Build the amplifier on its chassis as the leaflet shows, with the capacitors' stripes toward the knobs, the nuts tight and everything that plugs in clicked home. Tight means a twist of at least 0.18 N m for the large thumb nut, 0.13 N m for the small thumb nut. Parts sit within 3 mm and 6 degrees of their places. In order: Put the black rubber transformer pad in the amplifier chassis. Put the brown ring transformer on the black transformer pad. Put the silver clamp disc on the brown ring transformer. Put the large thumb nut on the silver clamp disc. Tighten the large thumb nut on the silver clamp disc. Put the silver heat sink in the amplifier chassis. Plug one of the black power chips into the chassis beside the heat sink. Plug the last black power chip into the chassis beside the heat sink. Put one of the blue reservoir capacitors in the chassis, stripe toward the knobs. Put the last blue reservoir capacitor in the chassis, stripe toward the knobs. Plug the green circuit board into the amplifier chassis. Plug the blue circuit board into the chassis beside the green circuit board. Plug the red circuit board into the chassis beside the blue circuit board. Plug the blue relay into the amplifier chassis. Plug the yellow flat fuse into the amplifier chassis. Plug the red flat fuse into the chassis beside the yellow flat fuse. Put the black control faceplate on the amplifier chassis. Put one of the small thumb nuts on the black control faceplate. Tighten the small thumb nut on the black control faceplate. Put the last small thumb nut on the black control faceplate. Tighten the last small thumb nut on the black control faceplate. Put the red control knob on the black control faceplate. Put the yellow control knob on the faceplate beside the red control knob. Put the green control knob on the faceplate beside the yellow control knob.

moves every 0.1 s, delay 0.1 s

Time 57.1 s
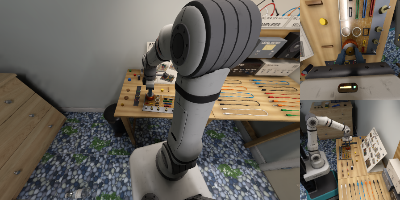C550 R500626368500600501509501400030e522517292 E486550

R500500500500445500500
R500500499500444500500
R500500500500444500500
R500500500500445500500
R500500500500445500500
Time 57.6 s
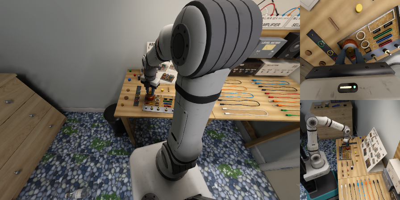C550 R500626368500600501589500455030e522517292 E486550

R500500500500444500500
R500500500500444500500
R500499500500444500500
R500499500500445500500
R500500500500445500500
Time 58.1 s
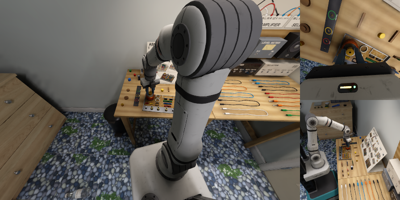C550 R500626368500600501586500552030e522517292 E486550

R500500500500444500500
R500500500500444500500
R500500500500445500500
R500500500500445500500
R500500500500444500500
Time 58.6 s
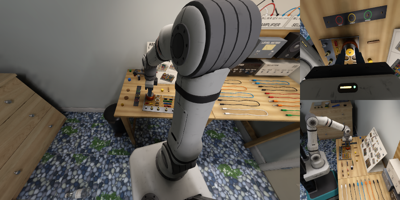C550 R500626368500600500502500600030e522517292 E486550

R500500500500444500500
R500500500500446500488
R500499500501456500500
R500499500501470500500
R500499501500494500500
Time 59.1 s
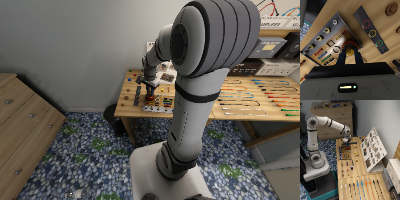C550 R500626368500600501416500555025e522517292 E486550

R500499501500517500500
R500499501500537500500
R500499501500550500500
R500499501500555500500
R500499500500557500500
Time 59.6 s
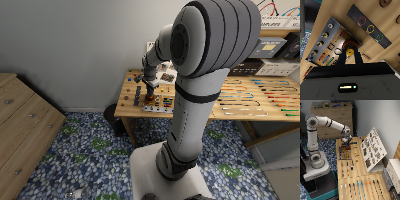C550 R500626368500600500445500583024e522517292 E486550

R500499500500557500500
R500499500500557500500
R500499500500556500500
R500499500500555500500
R500499500500555500500
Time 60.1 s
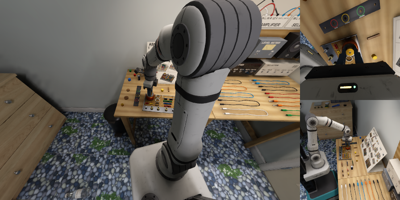C550 R500626368500600500542500591024e522517292 E486550

R500499500500556499500
R500499500500556499500
R500499500500556500500
R500499500500555500500
R500499500500555500500
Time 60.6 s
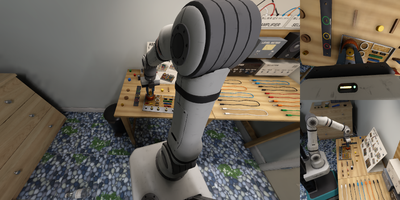C550 R500626368500600500599500512024e522517292 E486550

R500499500500556500500
R500499500500556500500
R500499500500556500500
R500499500500555500500
R500499500500555500500
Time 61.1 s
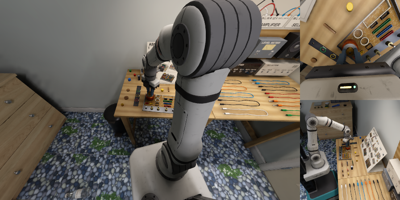C550 R501626368500600500563500422024e522517292 E486550

R499499500500556500500
R499499500500556500500
R499499500500556500500
R499499500500555500500
R499499500500553500500
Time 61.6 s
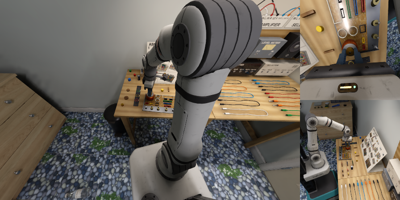C550 R500626368500600501467501406024e522517292 E486550

R499499500500544500500
R500499501500533500500
R500499501500518500500
hold
hold
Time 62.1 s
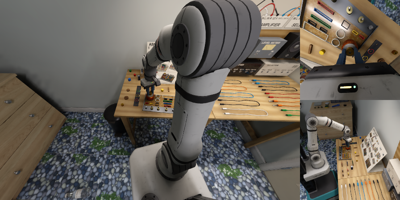C550 R501626368500600500414500449024e522517292 E486550

R500499501500489500515
R500499501500476500506
R500499500500461500500
R500499499500450500500
R500500499500445500500
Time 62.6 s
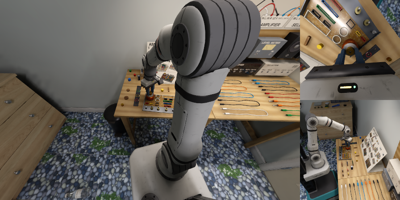C550 R500626368500600500434500425030e522517292 E486550

R500500500500445501500
R500500500500445501500
R500500500500444500500
R500500500500444500500
R500500500500445500500
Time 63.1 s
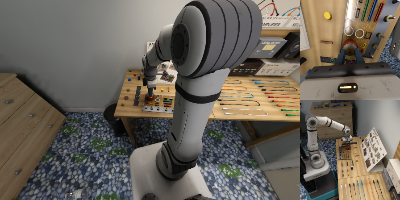C550 R500626368500600501529501404030e522517292 E486550

R500500500500445500500
R500499500500444500500
R500499500500444500500
R500500500500445500500
R500500500500445500500
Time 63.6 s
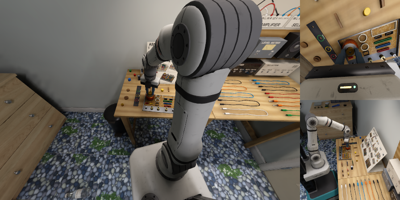C550 R500626368500600501597500474030e522517292 E486550

R500500500500445500500
R500500500500444500500
R500500499500444500500
R500500500500445500500
R500499500500445500500
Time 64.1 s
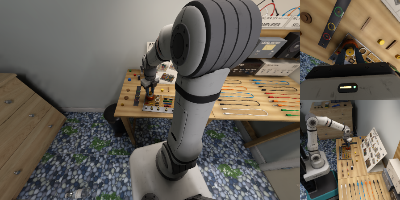C550 R500626368500600500573500568030e522517292 E486550

R500500500500445500500
R500500500500444500500
R500500500500444500500
R500500500500445500500
R500500500500445500500
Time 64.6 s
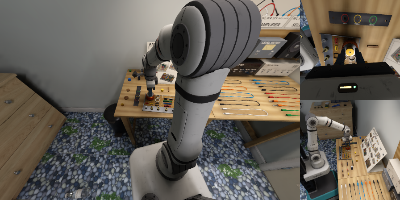C550 R500626368500600500481500598030e522517292 E486550

R500500500500446500488
R500499500500456500500
R501499500500470500500
R500499500501494501500
R500499501501517500500
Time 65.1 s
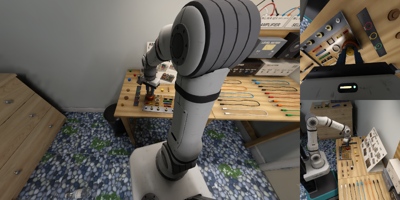C550 R500626368501600500415500552025e522517292 E486550

R500499500500537500500
R500499500500549500500
R500500500500555500500
R500499500500556500500
R500499500500556500500
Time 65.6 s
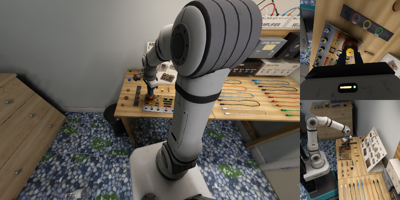C550 R500626368500600500464500593024e522517292 E486550

R500499500500555500500
R500499500500555500500
R500499500500556500500
R500499500500556500500
R500499500500556500500
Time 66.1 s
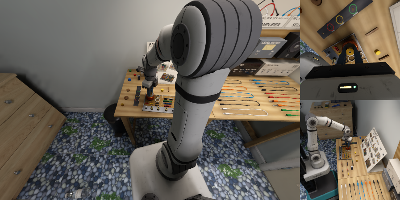C550 R500626368500600500560500580023e522517292 E486550

R500499500500555500500
R500499500500555500500
R500499500500556500500
R500499500500556500500
R500499500500555500500
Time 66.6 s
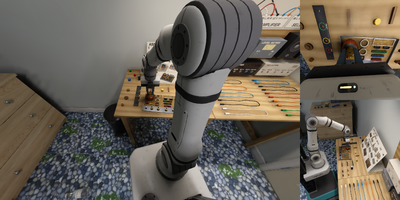C550 R500626368500600501598500481023e522517292 E486550

R500499500500555500500
R500499500500556500500
R500499500500556500500
R500499500500556500500
R500499500500556500500
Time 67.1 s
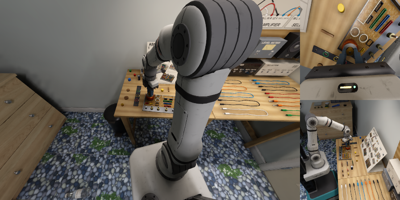C550 R500626368500600501545501411023e522517292 E486550

R500499500500555500500
R500499500500555500500
R500499500500556500500
R500499500500554500500
R500499500500544500500
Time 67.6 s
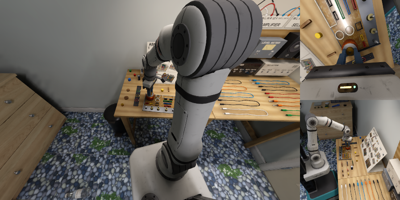C550 R500626368500600501448501414023e522517292 E486550

R500499500500532500500
R500499500500518500500
hold
hold
hold
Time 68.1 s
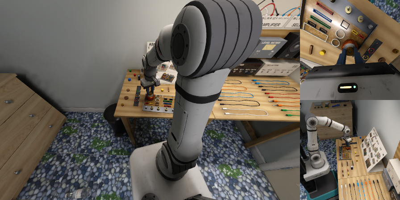C550 R500626368500600501414501450023e522517292 E486550

R500499500500488500514
R500499500500475500507
R500499500500461500500
R500499500500450500500
R500500500499444500500
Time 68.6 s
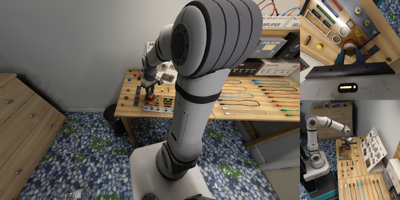C550 R500626368500600501435501424034e522517292 E486550

R500500500499443500500
R500500500500443500500
R500500499500443500500
R500500499500443500500
R500500500500444500500
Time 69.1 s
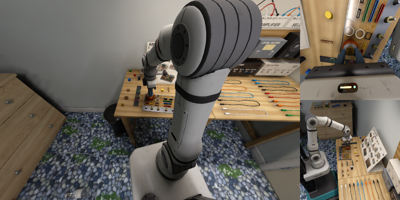C550 R500626368500600501531500405030e522517292 E486550

R500499500500444500500
R500500500500443500500
R500500500500443500500
R501500500500443500500
R500499500500443500500
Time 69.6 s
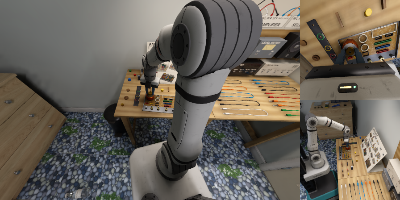C550 R500626368500600501598500478030e522517292 E486550

R500500500500443500500
R500500500500443500500
R500500500500444500500
R500500500500444500500
R500500500500443500500
